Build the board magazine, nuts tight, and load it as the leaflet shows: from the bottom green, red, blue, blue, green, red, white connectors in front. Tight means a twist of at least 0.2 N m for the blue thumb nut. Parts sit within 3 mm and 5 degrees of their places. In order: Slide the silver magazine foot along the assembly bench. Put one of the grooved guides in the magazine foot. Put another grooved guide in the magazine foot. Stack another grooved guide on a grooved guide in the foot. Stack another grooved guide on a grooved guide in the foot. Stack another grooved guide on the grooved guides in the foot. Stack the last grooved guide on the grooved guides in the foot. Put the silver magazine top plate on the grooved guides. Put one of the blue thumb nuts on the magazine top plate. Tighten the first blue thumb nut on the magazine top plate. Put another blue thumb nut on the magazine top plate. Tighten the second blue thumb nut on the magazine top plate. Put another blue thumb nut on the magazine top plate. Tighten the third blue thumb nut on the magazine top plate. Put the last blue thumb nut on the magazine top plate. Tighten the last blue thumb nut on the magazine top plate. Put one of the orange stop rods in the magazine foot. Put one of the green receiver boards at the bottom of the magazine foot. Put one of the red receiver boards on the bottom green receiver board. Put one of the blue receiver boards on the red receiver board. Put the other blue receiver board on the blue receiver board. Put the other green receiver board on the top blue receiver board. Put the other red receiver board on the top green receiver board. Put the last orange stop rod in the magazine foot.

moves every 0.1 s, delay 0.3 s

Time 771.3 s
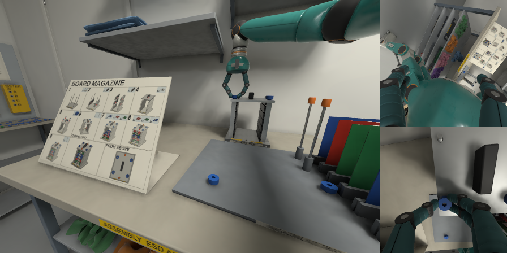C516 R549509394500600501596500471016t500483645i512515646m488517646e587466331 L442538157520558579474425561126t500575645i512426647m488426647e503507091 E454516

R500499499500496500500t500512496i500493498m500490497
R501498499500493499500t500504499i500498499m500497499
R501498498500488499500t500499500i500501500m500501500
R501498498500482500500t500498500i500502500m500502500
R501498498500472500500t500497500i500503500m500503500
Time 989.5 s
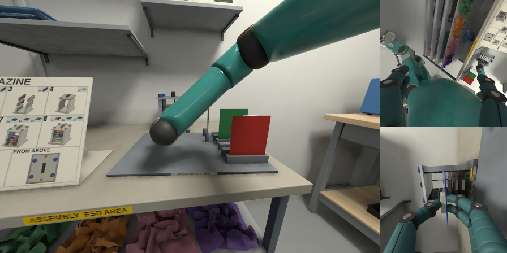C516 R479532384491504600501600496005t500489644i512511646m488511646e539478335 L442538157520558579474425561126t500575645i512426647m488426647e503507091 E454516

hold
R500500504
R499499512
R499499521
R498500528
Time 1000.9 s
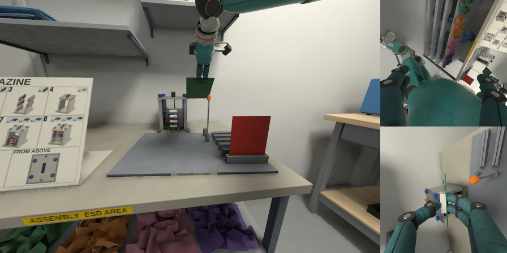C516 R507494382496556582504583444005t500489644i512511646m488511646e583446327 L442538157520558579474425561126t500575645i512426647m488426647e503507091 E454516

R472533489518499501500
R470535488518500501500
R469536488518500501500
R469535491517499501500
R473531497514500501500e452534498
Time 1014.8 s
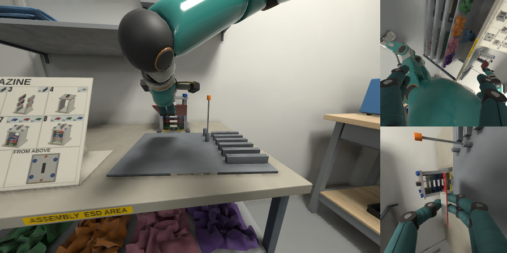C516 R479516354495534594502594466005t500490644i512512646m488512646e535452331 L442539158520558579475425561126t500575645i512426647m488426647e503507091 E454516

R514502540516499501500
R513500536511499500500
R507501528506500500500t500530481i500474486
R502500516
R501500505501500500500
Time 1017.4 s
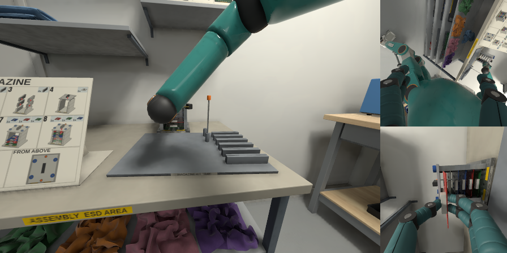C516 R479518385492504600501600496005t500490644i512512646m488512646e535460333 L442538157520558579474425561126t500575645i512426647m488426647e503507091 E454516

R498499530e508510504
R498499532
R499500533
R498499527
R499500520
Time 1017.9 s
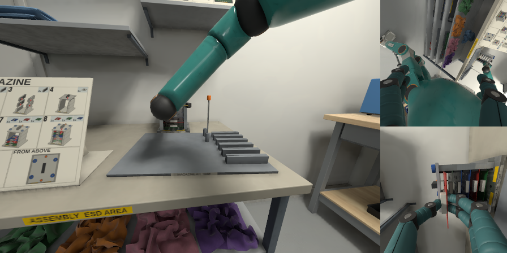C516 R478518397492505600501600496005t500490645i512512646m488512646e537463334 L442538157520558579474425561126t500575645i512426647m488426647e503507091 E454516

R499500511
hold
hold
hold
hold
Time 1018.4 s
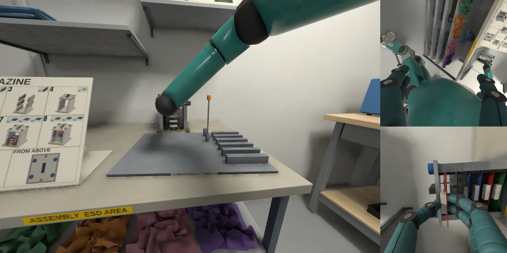C516 R477517409492504600501600496005t500490645i512512646m488512646e537465334 L442538157520558579474425561126t500575645i512426647m488426647e503507091 E454516

R500501500t500519490i500483492m500482492
R500502501t500503499i500497499m500497499
R500502501t500499500i500501500m500501500
R500501500t500498500i500503500m500503500
R500501497t500497500i500504500m500504500
R501500494t500494500i500506500m500506500
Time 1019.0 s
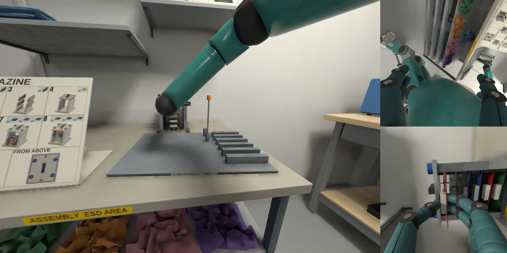C516 R477518409492504600501600496008t500488645i512513646m488513647e536466334 L442538157520558579474425561126t500575645i512426647m488426647e503507091 E454516

R501500490t500492500m500506500
R501500488m500504500
R500500489t500496500
R500499492t500499500i500501500
R500500496
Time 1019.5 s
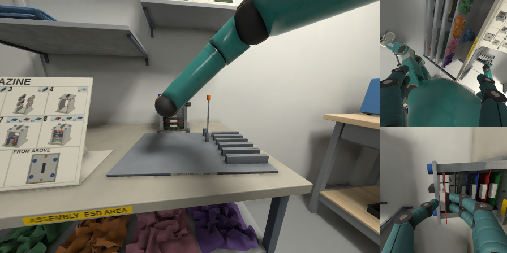C516 R478518405492504600501600496023t500479645i512519646m488520647e537465334 L442538157520558579474425561126t500575645i512426647m488426647e503507091 E454516

hold
hold
hold
R500494500t500503500i500497500m500497500
R500488500t500505499i500496499m500496499
R500489504t500503500i500498500m500498500
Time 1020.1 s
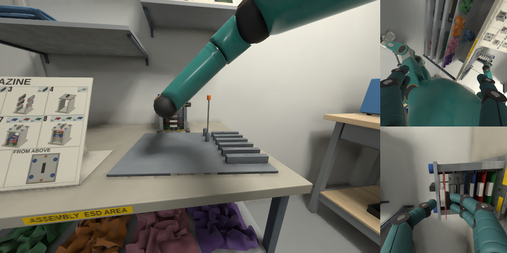C516 R478518402492504600501600496025t500478645i512520646m488520647e537464334 L442538157520558579474425561126t500575645i512426647m488426647e503507091 E454516

R500494509t500506498i500495499m500495499
R500497513t500499500i500501500m500501500
R499499515t500499501i500500501m500500501
R499500517m500502501
R499500518t500499501
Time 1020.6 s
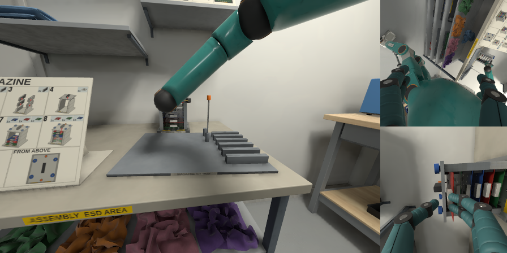C516 R478514407492504600501600496016t500483644i512516646m488516646e538462334 L442538157520558579474425561126t500575645i512426647m488426647e503507091 E454516

R499500516
R499500513
R500500507
R500500502
hold
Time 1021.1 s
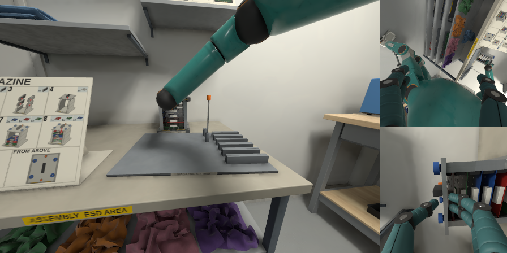C516 R477514415492504600501600496019t500481646i512517647m488517647e537465334 L442538157520558579474425561126t500575645i512426647m488426647e503507091 E454516

hold
R501500487t500497500i500504500m500503500e501494499
R502500474499500501500t500496500m500504500e504489499
R505497471494502503500
R509495474488505503500
R514491480484506504500
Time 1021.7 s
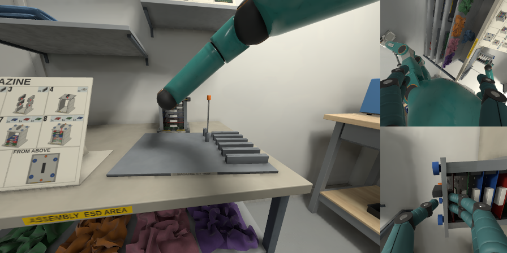C516 R477514411491505600501600495021t500480646i512519647m488519647e538463334 L442538157520558579474425561126t500575645i512426647m488426647e503507091 E454516

R518490485483506506500
R519489488482507507500
R519488489482507507500
R518489490482507507500
R517490491482507508500
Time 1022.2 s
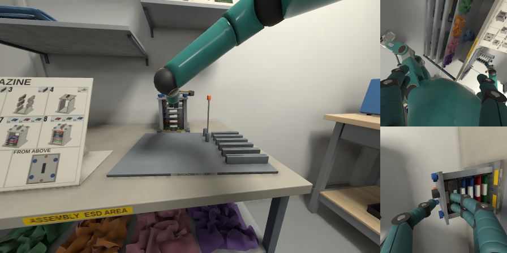C516 R485511400499529596491595471027t500477646i512521647m488521647e550453334 L442539157520558579474425561126t500575645i512426647m488426647e503507091 E454516

R517490491482507508500
R517490491482507509500
R517489491482507510500
R518489491483507510500e522492494
R519489491483507511500e524493493
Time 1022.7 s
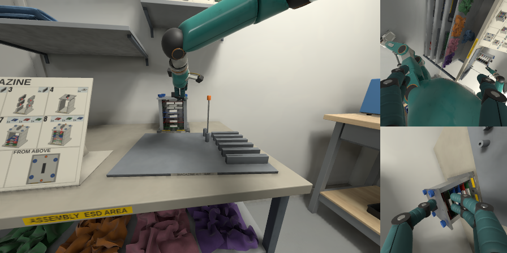C516 R495505394505560580473578443027t500477646i512521647m488521647e563446332 L442539157520558579474425561126t500575645i512426647m488426647e503507091 E454516

R520490491482507512500e523497494
R520490491482507512500
R521490491483508513500
R522489490483508513500
R524488489483507514500
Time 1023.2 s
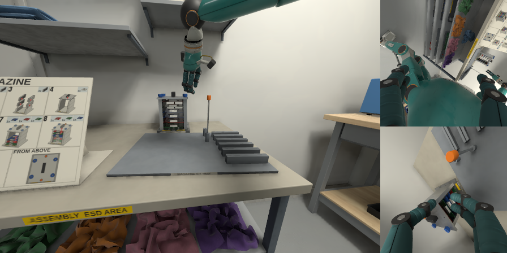C516 R505500388499584555450547427027t500477646i512521647m488521647e577444328 L442538158520558579474425561126t500575645i512426647m488426647e503507091 E454516

R524492488485507514500
R521498490487507512500
R513508494490504509500
R505517498495502505500
R502513499
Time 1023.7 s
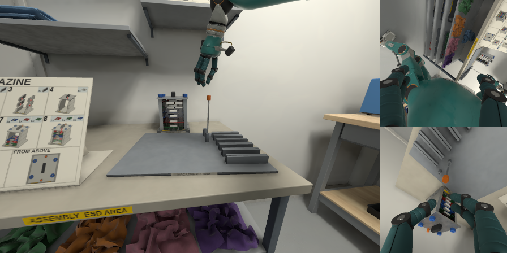C516 R518495382480594527431506428027t500477646i512521647m488521647e591446323 L442538157520558579474425561126t500575645i512426647m488426647e503507091 E454516

hold
R500500500
hold
R500501500499500500500
hold
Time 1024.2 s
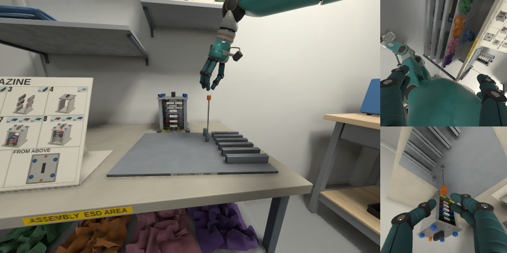C516 R520499381477595523430500429027t500477646i512521647m488521647e594447323 L442538157520558579474425561126t500575645i512426647m488426647e503507091 E454516

R500505500
R501514501499501498500
R501521501
R500521501499500499500
R500515500
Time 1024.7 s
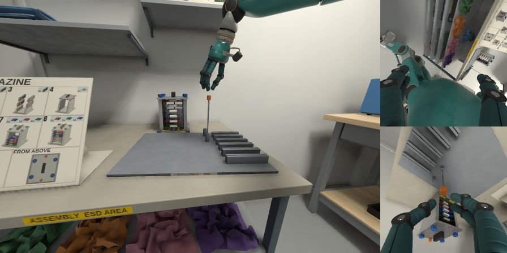C516 R520501381477595522430499429027t500477646i512521647m488521647e593448323 L442538157520558579474425561126t500575645i512426647m488426647e503507091 E454516

R500507500
hold
hold
hold
R500501500t500506500i500494500m500494500
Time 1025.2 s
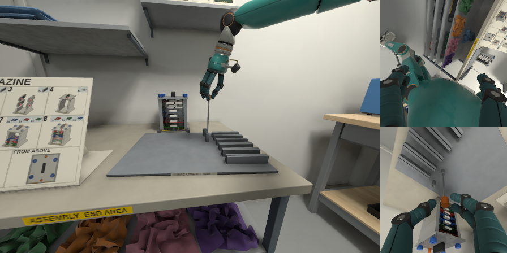C516 R520509381479596521429500429027t500477646i512521647m488521647e592449324 L442538157520558579474425561126t500575645i512426647m488426647e503507091 E454516

hold
R500501500t500506500i500494500m500494500
Rt500506500i500494500m500494500
Rt500506500i500494500m500494500
Rt500506500i500494500m500494500
Ri500493499m500494499
Rt500505498i500495498m500496498
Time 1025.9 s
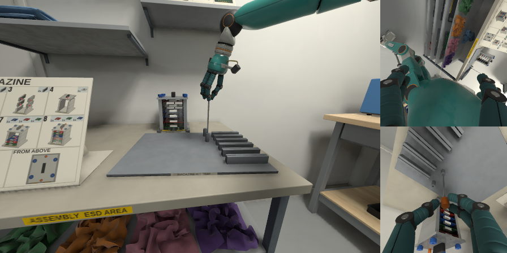C516 R520509381479596521429500429012t500485646i512514647m488514647e592449324 L442538157520558579474425561126t500575645i512426647m488426647e503507091 E454516

Rt500513493i500490495m500491495
Rt500521489i500485493m500486493
Rt500522488i500483492m500484493
hold
R500498500t500520490m500484493
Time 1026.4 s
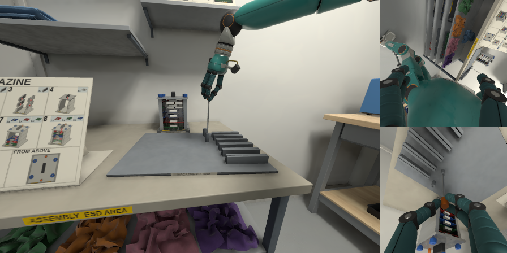C516 R520509381479596521429500429005t500488646i512511647m488511646e592449324 L442538157520558579474425561126t500575645i512426647m488426647e503507091 E454516

R500488500
R500476500
R500467500500501500500
R500464499500502500500e496491498
R499461497500504500500
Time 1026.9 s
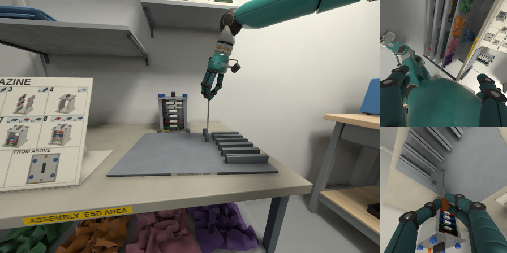C516 R520506381479596520429499429004t500489645i512510646m488510646e592448324 L442538157520558579474425561126t500575645i512426647m488426647e503507091 E454516

R499461495500506499500
R500469496500505499500
R500476497500504500500
R500487498
hold
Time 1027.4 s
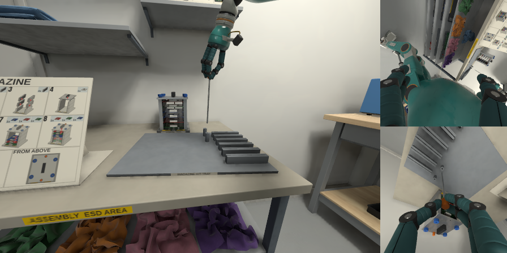C516 R520484380481596522424500435004t500489645i512510646m488510646e590444323 L442538158520558579474425561126t500575645i512426647m488426647e503507091 E454516

hold
hold
B504496506
B511489515
B519482526
B526476534
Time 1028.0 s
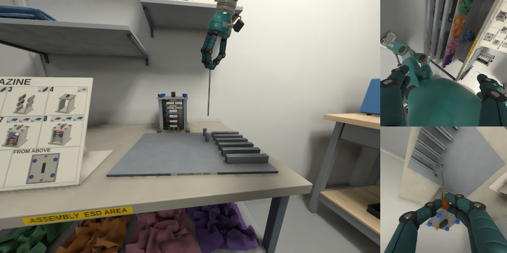C516 R520481379481596523423500436004t500489645i512510646m488510646e589443324 L442538158520558579474425561126t500575645i512426647m488426647e503507092 E454516

B530471540
B532469542
B531471542
B529473539
B525477533
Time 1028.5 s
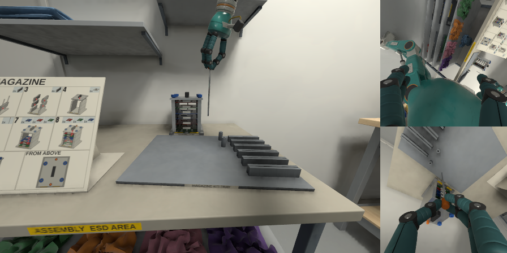C516 R520481379481596522423500436004t500489645i512510646m488510646e588443327 L442538157520558579474425561126t500575645i512426647m488426647e505507093 E454516

B519483525
B511490516
hold
hold
hold
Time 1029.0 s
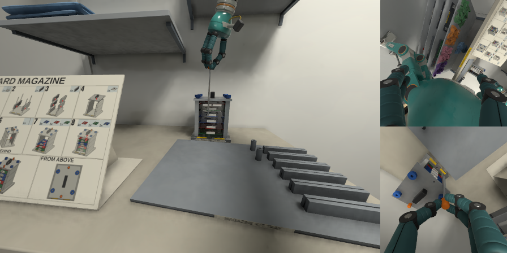C516 R520481379481596522423500436004t500489645i512510646m488510646e589443323 L442538157520558579474426562126t500575645i512426647m488426647e503507091 E454516

hold
hold
hold
hold
R501489496500502500500
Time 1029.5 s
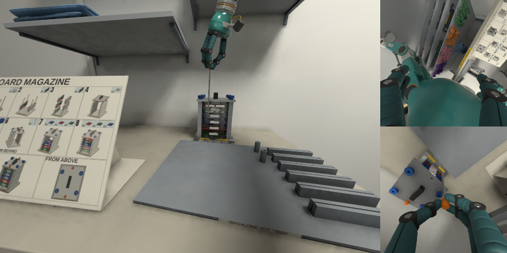C516 R520481379481596523423500436004t500489645i512510646m488510646e590443323 L442538157520558579474425561126t500575645i512426647m488426647e503507091 E454516

R502480494500503500500
R502475493500504500500
R502474492500505500500
R501476493501505500500
R501482495501504500500
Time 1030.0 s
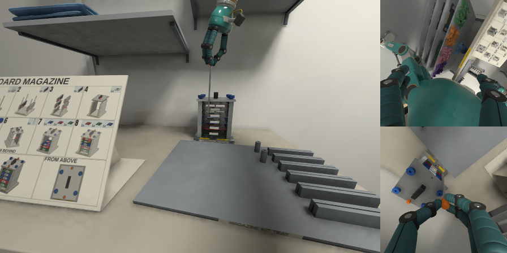C516 R520475377482596523421500439004t500489645i512510646m488510646e589442323 L442538157520558579474425561126t500575645i512426647m488426647e503507091 E454516

R501491497
R500497499
hold
hold
R503487500500503499500
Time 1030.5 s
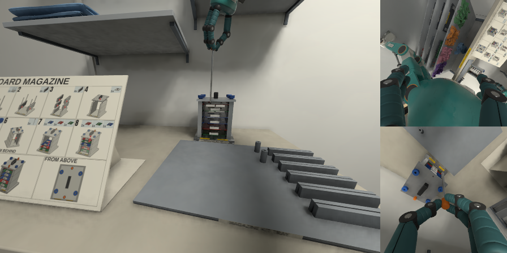C516 R521466375483595525417500444004t500489645i512510646m488510646e589440322 L442538157520558579474425561126t500575645i512426647m488426647e503507091 E454516

R507475503500505499500
R510480513500504500500
R513493523
R512503525500501500500
R509508520
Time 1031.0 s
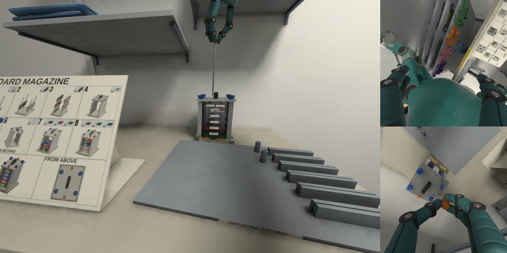C516 R524458379485595526414501448004t500489645i512510646m488510646e586438323 L442538158520558579474425561126t500575645i512426647m488426647e503507091 E454516

R505506511
hold
hold
R499500499500508501500e500496498
R499500499498516501500
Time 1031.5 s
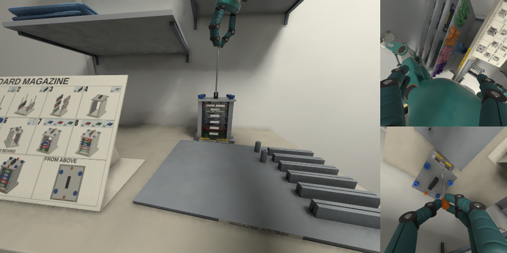C516 R527460386485595526414500449004t500489645i512510646m488510646e584439324 L442538157520558579474425561126t500575645i512426647m488426647e503507091 E454516

R499499499498518502500
R499500499498518502500
R499500498498518501500
R499500498497518501500
R499500499497518502500
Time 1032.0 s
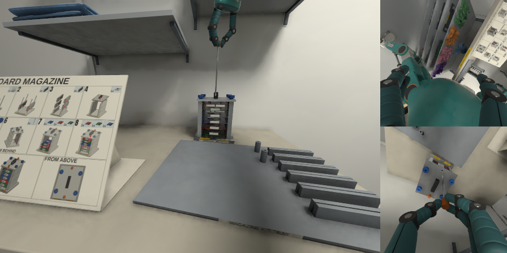C516 R527460385490596527404497473004t500489645i512510646m488510646e583437323 L442538157520558579474425561126t500575645i512426647m488426647e503507091 E454516

R499500499498517502500
R500500499498518502500
R500500499498518502500
R499500499498518501500
R499500499498518501500
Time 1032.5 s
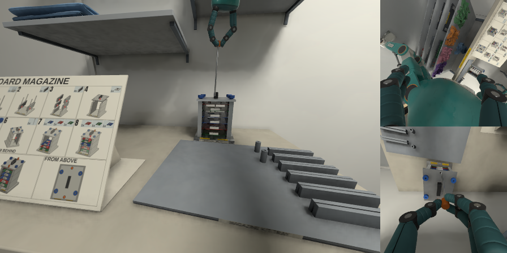C516 R527461385496597525401493511004t500489645i512510646m488510646e579436324 L442538157520558579474425561126t500575645i512426647m488426647e503507091 E454516

R499500499498517501500e493495499
R500500499498515501500
R500499499499509501500
hold
hold
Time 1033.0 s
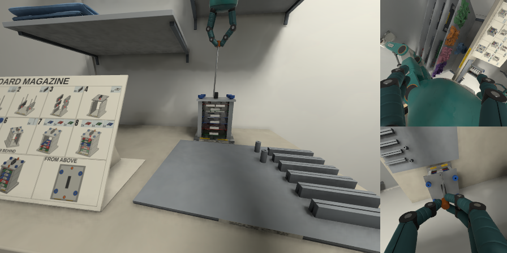C516 R527460384501598522408492539004t500489645i512510646m488510646e576435324 L442538157520558579474425561126t500575645i512426647m488426647e503507091 E454516

R500501501501499499500
R500502501502499497500
R501502502502500496500
R501501502502500496500
R500501501502500497500
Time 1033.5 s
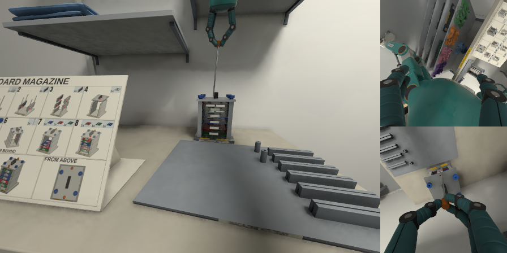C516 R527461384503597523409493541004t500489645i512510646m488510646e576435324 L442538157520558579474425561126t500575645i512426647m488426647e503507091 E454516

hold
hold
hold
hold
R500502499
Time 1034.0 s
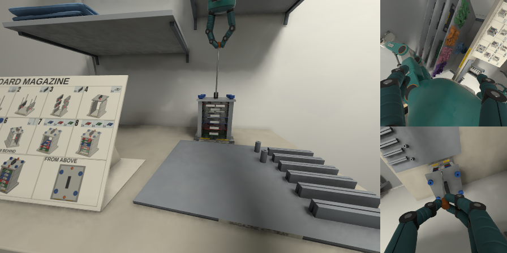C516 R527461385507596526409496541004t500489645i512510646m488510646e575434324 L442538157520558579474425561126t500575645i512426647m488426647e503507091 E454516

R500504499500501500500
R500505500
R500504500
R500504500
R500504500
R500504500
R500503500
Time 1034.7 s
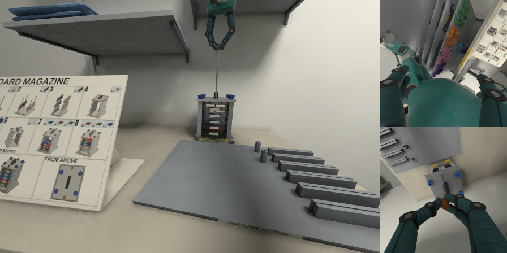C516 R527464385508596526409496542004t500489645i512510646m488510646e576435325 L442538157520558579474425561126t500575645i512426647m488426647e503507091 E454516

hold
hold
hold
R499508500
R499517500
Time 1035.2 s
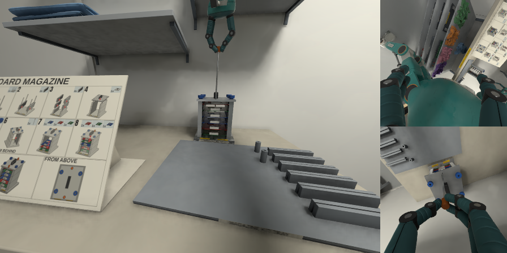C516 R527465385508596526409496542004t500489645i512510646m488510646e576436325 L442538157520558579474425561126t500575645i512426647m488426647e503507091 E454516

R500527500
R500532500
R500537500
R500539500
R500540500e508509500
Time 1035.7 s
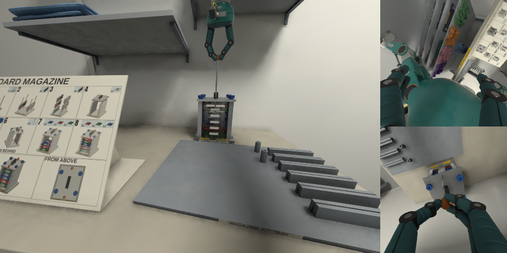C516 R527476385508596526409496542004t500489645i512510646m488510646e580440326 L442538157520558579474425561126t500575645i512426647m488426647e503507091 E454516

R500539501e506507500
R500534500e505506501
R500529500e503506501
R500522500
R500516500
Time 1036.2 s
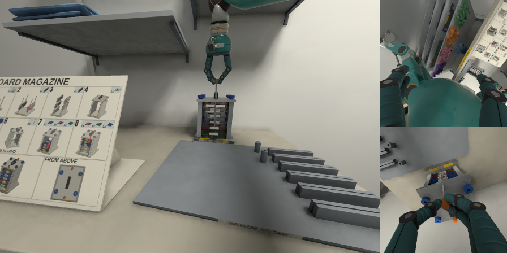C516 R527498385508596525409496542003t500489645i512510646m488511646e584445326 L442539157520558579474425561126t500575645i512426647m488426647e503507091 E454516

R500507500
hold
hold
hold
R500502500
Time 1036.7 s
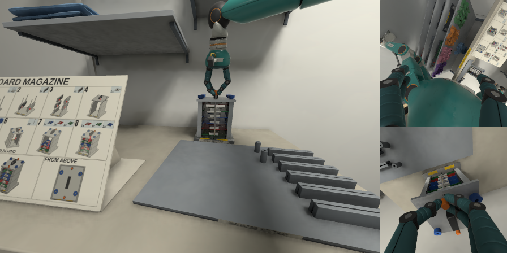C516 R527505385508596525409496542003t500489645i512510646m488510646e584446327 L442539157520558579474425561126t500575645i512426647m488426647e503507091 E454516

R500504499500499500500
R500505499
R500504499
R500498499
hold
hold
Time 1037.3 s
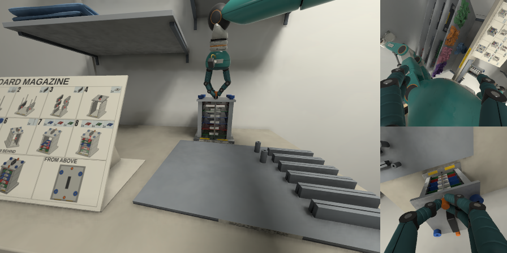C516 R527506384507596526409496541003t500489645i512509646m488511646e585447327 L442538157520558579474425561126t500575645i512426647m488426647e503507091 E454516

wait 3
R500498499
R500496499
hold
R500501500498500501500
R500504500t500519490i500486493m500483492
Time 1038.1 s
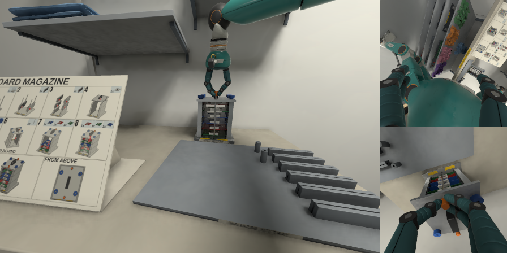C516 R527505384508596526409496541003t500489645i512509646m488511646e585446326 L442538157520558579474425561126t500575645i512426647m488426647e503507091 E454516

R500504500498500501500
R500503500
R500503500500500500500
R500503499
R500503499
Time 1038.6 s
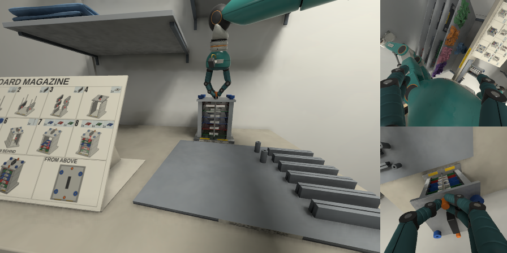C516 R527506385506597523409496541003t500489645i512509646m488510646e584447327 L442539157520558579474425561126t500575645i512426647m488426647e503507091 E454516

R500499500
hold
hold
hold
hold
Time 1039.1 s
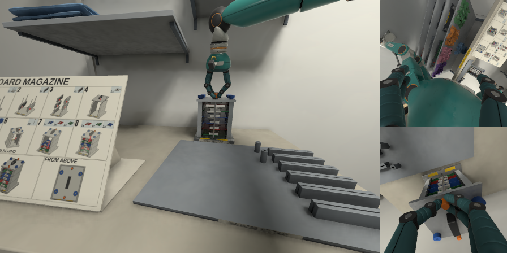C516 R527507385506597523409496541003t500489645i512509646m488510646e584447327 L442538157520558579474425561126t500575645i512426647m488426647e503507091 E454516

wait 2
R500498499
R500497499
R499497498503500499500
R499499498505500498500
R500500500500500500500
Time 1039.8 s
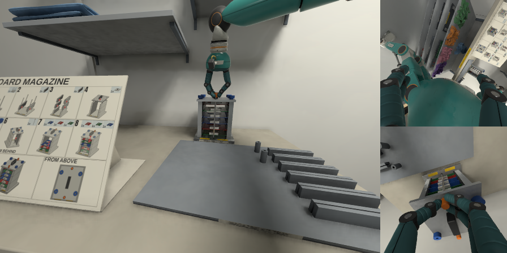C516 R527507385506597523409496541003t500489645i512509646m488510646e585447327 L442538157520558579474425561126t500575645i512426647m488426647e503507091 E454516

hold
hold
hold
hold
hold
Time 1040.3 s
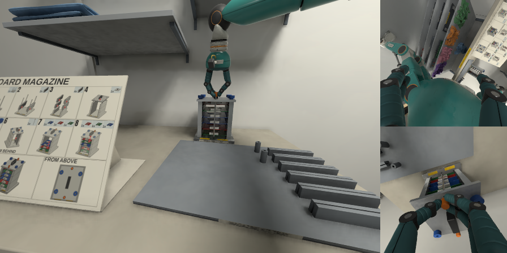C516 R527506384507597525409496541003t500489645i512509646m488510646e585447327 L442538157520558579474425561126t500575645i512426647m488426647e503507091 E454516

hold
R500498499
R500496499
R500497499500500501500
R501500499500500502500
R501503499
R500504499
R500500500
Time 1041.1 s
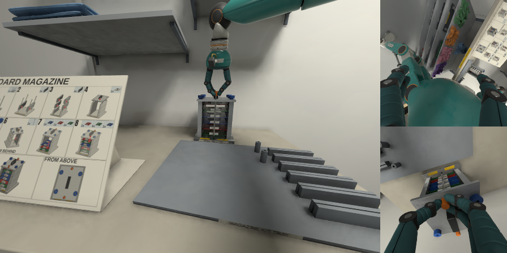C516 R528506384506597525409495541003t500489645i512509646m488510646e586447326 L442538157520558579474425561126t500575645i512426647m488426647e503507091 E454516

R500498500500500500500
hold
hold
hold
hold
